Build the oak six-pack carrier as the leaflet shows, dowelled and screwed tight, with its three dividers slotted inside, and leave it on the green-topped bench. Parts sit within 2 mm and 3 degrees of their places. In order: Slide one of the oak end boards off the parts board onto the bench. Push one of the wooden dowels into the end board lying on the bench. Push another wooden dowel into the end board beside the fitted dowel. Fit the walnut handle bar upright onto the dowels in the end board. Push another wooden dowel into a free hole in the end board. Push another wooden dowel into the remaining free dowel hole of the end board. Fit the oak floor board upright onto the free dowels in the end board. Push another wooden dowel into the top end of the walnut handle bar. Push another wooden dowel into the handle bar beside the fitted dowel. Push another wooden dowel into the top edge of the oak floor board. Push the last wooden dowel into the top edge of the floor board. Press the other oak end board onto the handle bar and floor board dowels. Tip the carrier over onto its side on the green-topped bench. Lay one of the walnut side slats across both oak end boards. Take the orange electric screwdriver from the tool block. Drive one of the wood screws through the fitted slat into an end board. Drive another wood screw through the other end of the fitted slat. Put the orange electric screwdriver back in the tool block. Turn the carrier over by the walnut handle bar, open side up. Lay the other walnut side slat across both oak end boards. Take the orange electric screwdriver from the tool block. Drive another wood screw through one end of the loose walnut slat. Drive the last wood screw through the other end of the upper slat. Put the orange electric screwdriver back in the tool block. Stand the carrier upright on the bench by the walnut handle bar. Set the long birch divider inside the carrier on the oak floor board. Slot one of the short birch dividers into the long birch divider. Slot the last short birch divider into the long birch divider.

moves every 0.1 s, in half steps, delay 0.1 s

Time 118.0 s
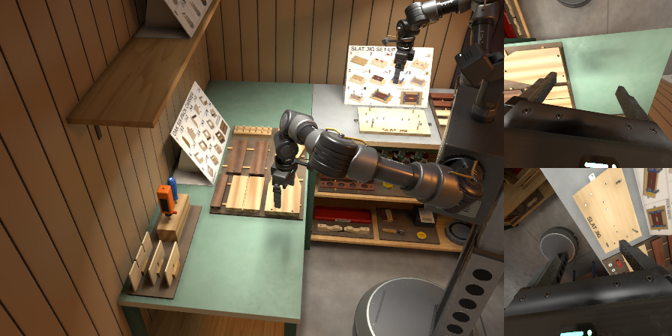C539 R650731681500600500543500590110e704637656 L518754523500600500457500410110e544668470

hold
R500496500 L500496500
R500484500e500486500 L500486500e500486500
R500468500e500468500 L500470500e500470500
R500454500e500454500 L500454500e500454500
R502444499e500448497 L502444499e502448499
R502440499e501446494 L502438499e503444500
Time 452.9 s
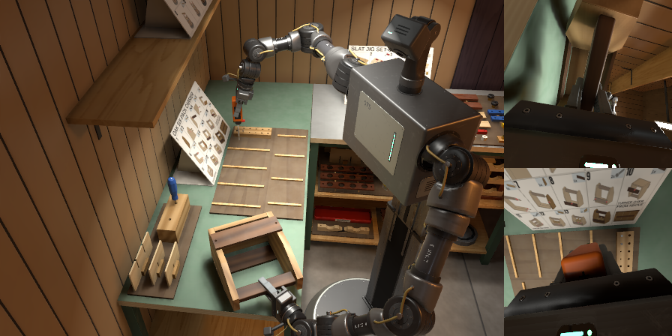C539 R474757661468595498497501600042e555679671 L496789461440500580500400500020e588742401

R523508577
R518506556
R509500530
hold
hold
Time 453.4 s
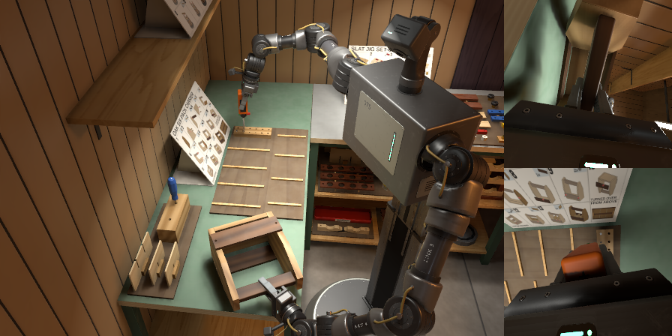C539 R478759675468595499497500600042e559680672 L496789462440500580500400500020e588742401

R502498499
R502498499500498500500
hold
hold
R499500508
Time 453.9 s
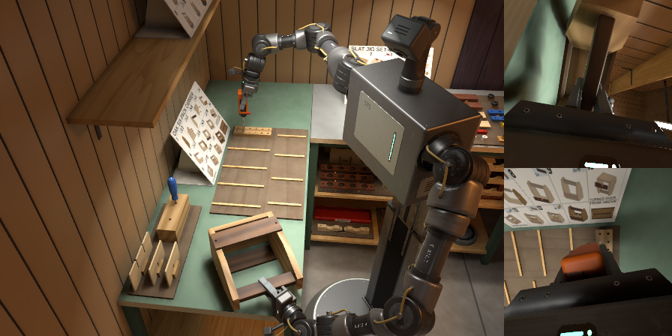C539 R478759675468595499496500600042e559679672 L496789462440500580500400500020e588742401

R498504518
R496508530
R495510535
R494508533e486504498
R497508527
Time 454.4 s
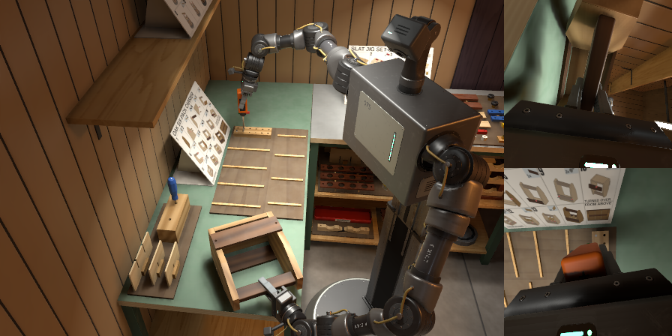C539 R477761680468595498496501600042e557679672 L496789462440500580500400500020e588742401

R499502516501502502500
hold
hold
hold
hold
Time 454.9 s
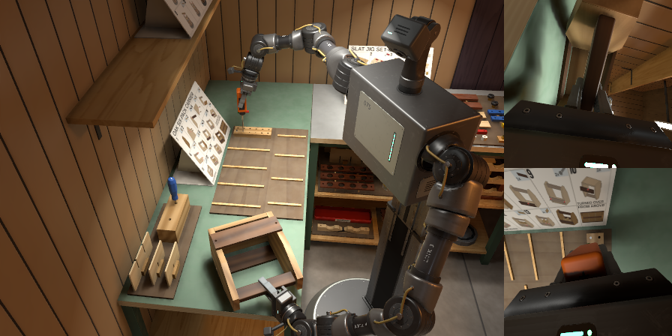C539 R476762684468595499497500600042e556680671 L496789462440500580500400500020e588742401

R500500500
R500504500
R502508499
R502510499
R502512499
R503512500
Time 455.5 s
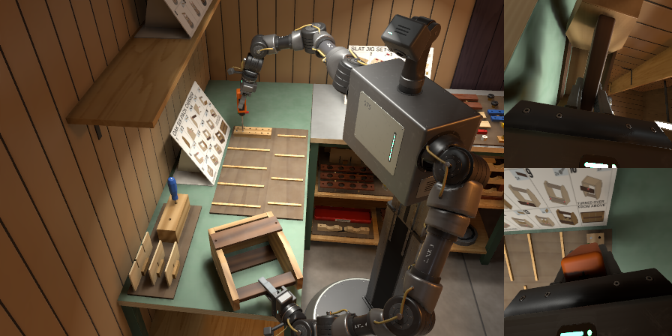C539 R476763684468595499497500600042e555680671 L496789462440500580500400500020e588742401

hold
hold
hold
hold
hold
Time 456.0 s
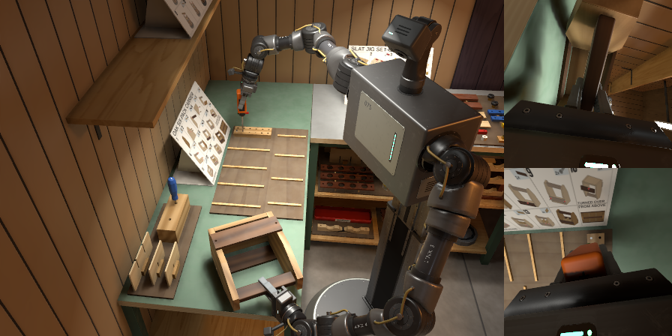C539 R476764683467595499497500600042e556680671 L496789462440500580500400500020e588742401

hold
hold
hold
hold
hold
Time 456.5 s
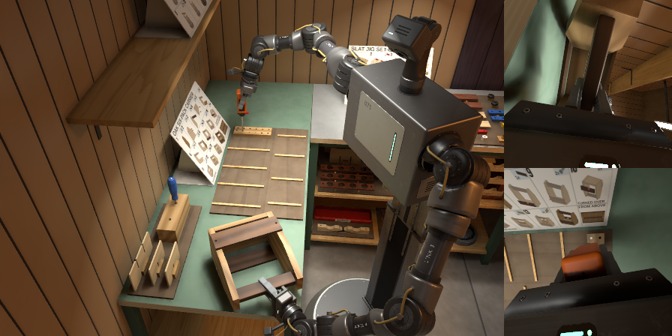C539 R476764683467594499497500600042e556680671 L496789462440500580500400500020e588742401

hold
R501502502
R503494500
R503484498
R503476490
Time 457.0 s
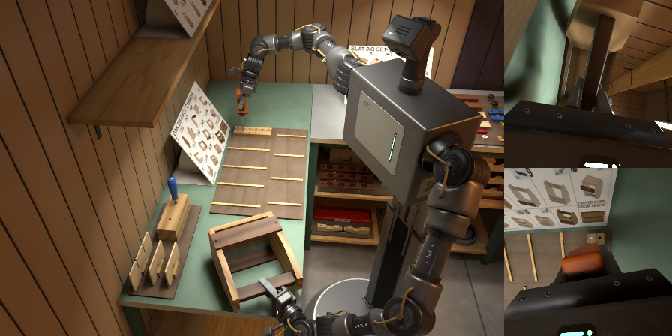C539 R476764684468595499497500600042e556680671 L496789462440500580500400500020e588742401

R505476477
R509482464
R511488460
R510492469
R506496481
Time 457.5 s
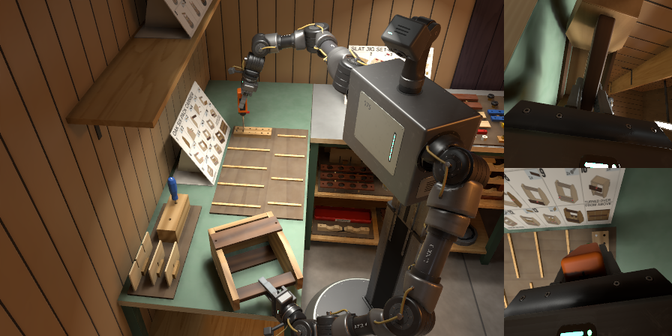C539 R478759677468595499497500600042e559680672 L496789462440500580500400500020e588742401

hold
hold
hold
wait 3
R499500508
R497502517500498500500
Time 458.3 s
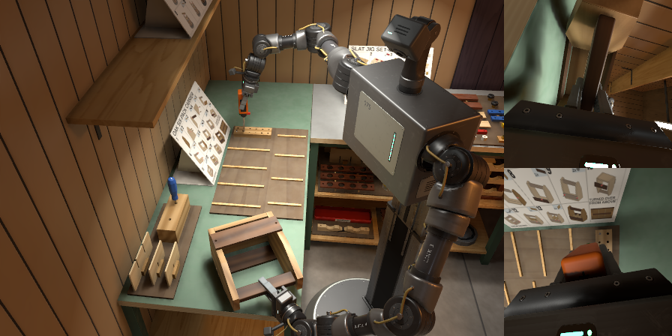C539 R478759676468595499497500600042e559680672 L496789462440500580500400500020e588742401

R495508528
R493510532
R491510533
R494506526
hold
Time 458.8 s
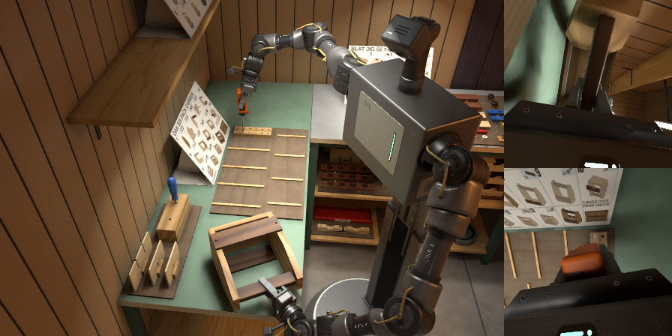C539 R476762682468595499496500600042e556679671 L496789462440500580500400500020e588742401

hold
hold
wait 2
R501502502
R501504502
R503508500e496508501
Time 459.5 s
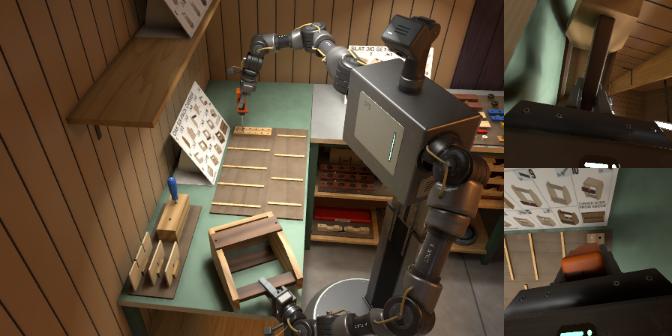C539 R476763684468595499496500600042e555679671 L496789462440500580500400500020e588742401

R502508499
R504512499
R503514500499500498500
hold
R502514503
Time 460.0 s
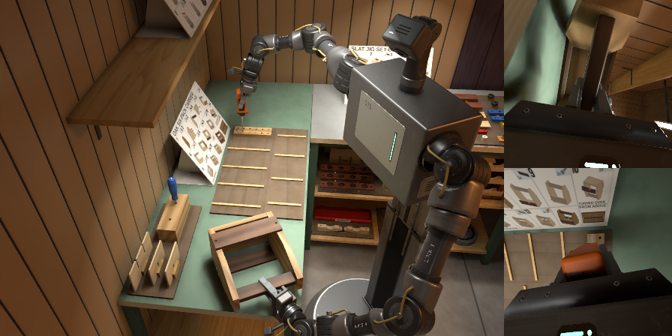C539 R476763683468595499496500600042e555680671 L496789462440500580500400500020e588741401

hold
hold
hold
hold
R502498503
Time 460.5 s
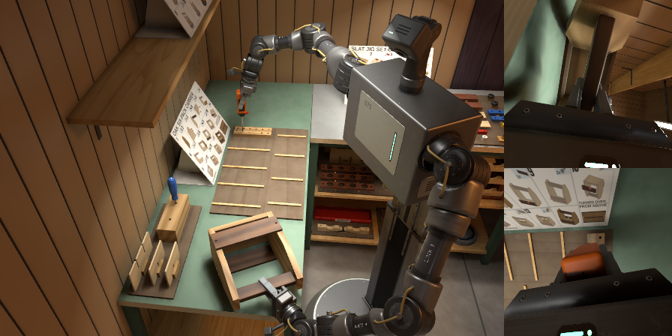C539 R476764683468595499496500600042e555680671 L496789462440500580500400500020e588742401

R502486503
R501470502
R500454500
R500452497
R502462499
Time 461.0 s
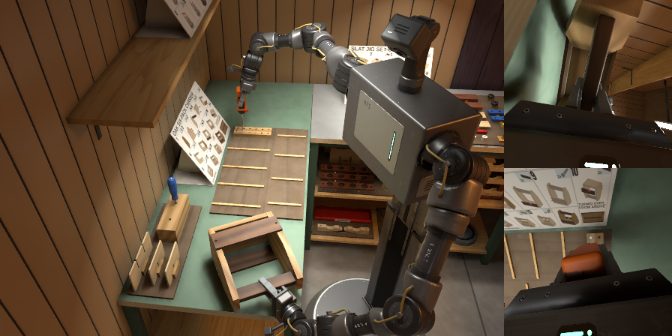C539 R476758684469595499496500600042e556679671 L496789462440500580500400500020e588742401

R502480499
hold
hold
hold
hold
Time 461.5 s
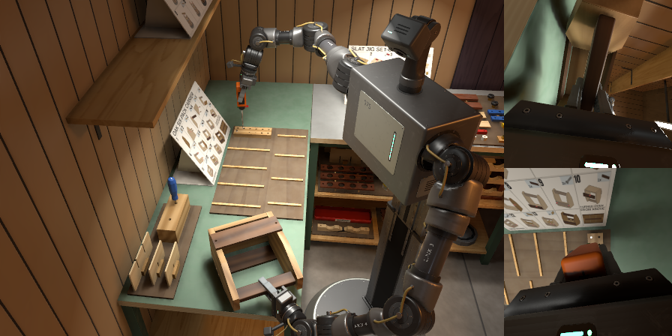C539 R476755683469595499496500600042e556678671 L496789462440500580500400500020e588741401

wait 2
R498496484500492500500
R495492462500484500500
R490490434500472500500
R487488412500464500500e490502497
R485488398500458500500e482504495
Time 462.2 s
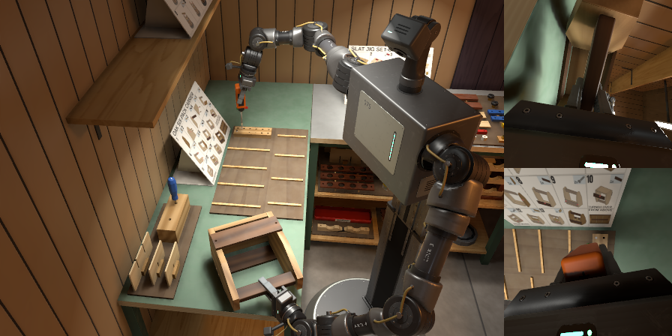C539 R475754675469595495484500599042e555678671 L496789462440500580500400500020e588742401

R484486394500458500500
R485486396500458500500
R487488394500456500500
R487486394498456501500
R487486392497456500500
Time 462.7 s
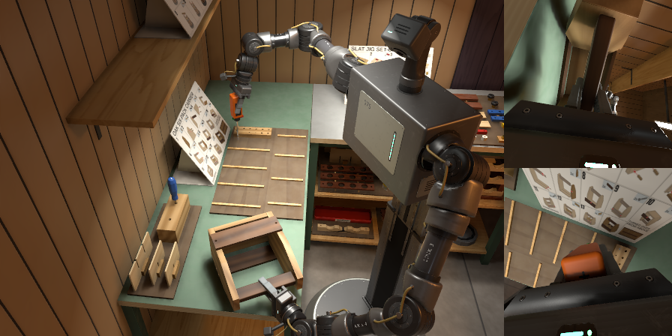C539 R471751650473595485450499587042e548677669 L496789462440500580500400500020e588741401

R489482388499458498500
R493478383500458500500
R498472379500460500500
R502468378498462501500
R507462378498466501500
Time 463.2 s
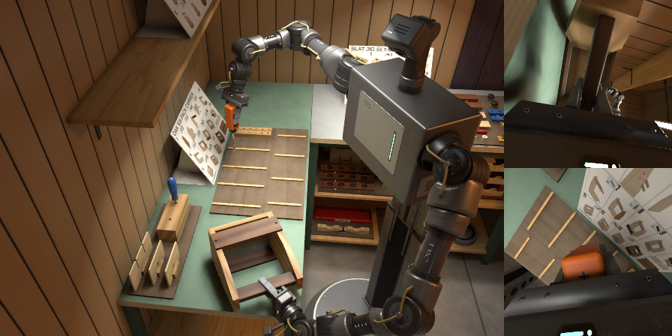C539 R469748625479595477426500567042e538674666 L496789462440500580500400500020e588741401

R511460380500470500500
R513456383500476500500
R519454384499480498500
R523452386499482498500e441468461
R523450386500482500500e435460450
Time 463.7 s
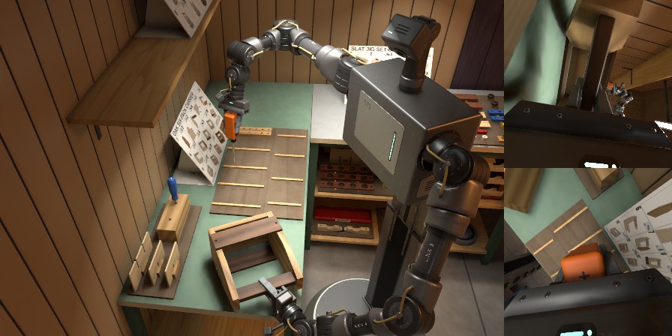C539 R472738594485595472412500547042e521668657 L496789462440500580500400500020e588741401

R523450386500484500500
R527452386500484500500
R533456387498486501500
R540462386498488501500
R546472389499490498500
